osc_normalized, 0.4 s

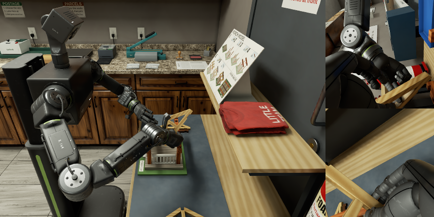R 542 -113 228, 5 95 -32, 81 -22 -54, 12, tips 12 23 106, 16 47 106, 3 48 106, -8 34 56, -18 33 50. L 449 -72 253, 89 -20 -41, 6 95 -31, 30, tips 12 -18 105, 20 -60 105, 5 -61 105, -8 -34 56, -18 -33 50. Base. Camera 481 -918 812, 0 87 -50, 100 0 0

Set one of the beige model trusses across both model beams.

[-0.037, 0.009, -0.106, 0.100, 0.021, -0.043, 1.00, 0.000, 0.000, 0.000, 0.000, 0.000, 0.000, 0.000, 0.000, 0.000, 0.000, 0.000, 0.000, 0.000, 0.000, 0.000, 0.015, -0.028, 0.000, 0.010, -0.037, -0.007, 0.26, 0.000, 0.000, 0.000, 0.000, 0.000, 0.000, 0.000, 0.000, 0.000, 0.000, 0.000, 0.000, 0.000, 0.000, 0.000, 0.000, 0.000, 0.000]
